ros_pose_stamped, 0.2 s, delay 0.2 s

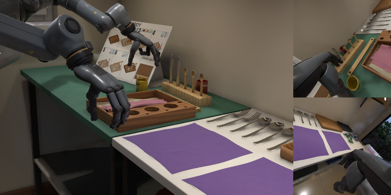R 507 -368 946, 0 -1 -100, 91 -41 1, 55, tips 16 11 124, 27 82 125, 6 83 125, -16 83 121. L 548 337 935, 0 0 -100, -97 -22 0, 95, tips 17 9 123, 29 -102 124, 6 -104 125, -13 -40 67. Base. Camera 646 -1252 1264, -5 96 -29, 100 6 2
right_pose: {position: {x: 0.5071, y: -0.3685, z: 0.9462}, orientation: {x: 0.838, y: 0.545, z: 0.000, w: 0.005}}
right_gripper: {position: 0.0552}
right_thumb: {thumb_x: 0.0164, thumb_y: 0.0108, thumb_z: 0.1236}
right_index: {index_x: 0.0268, index_y: 0.0825, index_z: 0.1246}
right_middle: {middle_x: 0.0056, middle_y: 0.0826, middle_z: 0.1247}
right_ring: {ring_x: -0.0158, ring_y: 0.0826, ring_z: 0.1214}
left_pose: {position: {x: 0.5479, y: 0.3373, z: 0.9353}, orientation: {x: 0.782, y: -0.623, z: 0.001, w: 0.001}}
left_gripper: {position: 0.0954}
left_thumb: {thumb_x: 0.0167, thumb_y: 0.0090, thumb_z: 0.1228}
left_index: {index_x: 0.0287, index_y: -0.1023, index_z: 0.1243}
left_middle: {middle_x: 0.0056, middle_y: -0.1036, middle_z: 0.1247}
left_ring: {ring_x: -0.0131, ring_y: -0.0400, ring_z: 0.0670}
base: {forward: 0.0000, left: 0.0000, turn_left: 0.000}

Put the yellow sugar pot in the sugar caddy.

right_gripper: {position: 0.0558}
right_thumb: {thumb_x: 0.0163, thumb_y: 0.0109, thumb_z: 0.1236}
right_index: {index_x: 0.0264, index_y: 0.0827, index_z: 0.1245}
right_middle: {middle_x: 0.0056, middle_y: 0.0828, middle_z: 0.1248}
right_ring: {ring_x: -0.0153, ring_y: 0.0828, ring_z: 0.1214}
left_pose: {position: {x: 0.5478, y: 0.3377, z: 0.9130}, orientation: {x: 0.772, y: -0.636, z: 0.000, w: 0.001}}
left_gripper: {position: 0.0812}
left_thumb: {thumb_x: 0.0168, thumb_y: 0.0006, thumb_z: 0.1243}
left_index: {index_x: 0.0284, index_y: -0.0970, index_z: 0.1253}
left_middle: {middle_x: 0.0056, middle_y: -0.0986, middle_z: 0.1249}
left_ring: {ring_x: -0.0130, ring_y: -0.0401, ring_z: 0.0670}
base: {forward: 0.0001, left: 0.0000, turn_left: 0.000}
